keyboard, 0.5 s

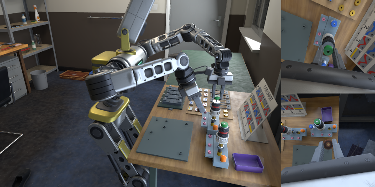R 227 423 760, 47 88 -3, -5 0 -100, 25. L 379 502 1019, 0 100 0, 99 0 -16, 26. Base. Camera 703, -1 43 90, 100 2 0

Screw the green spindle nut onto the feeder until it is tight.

R> x12 L> f6 x10
